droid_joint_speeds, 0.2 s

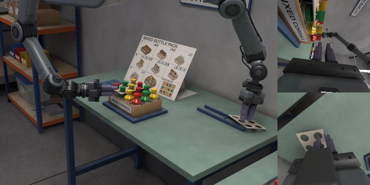R joints 58 54 -123 46 -41 26 -128, 335 -603 66, -17 8 -98, -67 72 18, 22. L joints 5 28 -103 77 50 30 -61, 171 -36 133, 50 -87 0, 0 0 100, 15. Torso joints 669. Base. Camera -1078 -790 704, 83 42 -37, 46 -89 3

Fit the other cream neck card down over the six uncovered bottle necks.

[-0.08, -0.07, 0.00, -0.12, 0.05, 0.05, 0.01, 0.77, 0.00, 0.00, 0.00, 0.00, 0.00, 0.00, 0.00, 0.84, 0.000, 0.000, 0.000, 0.00]
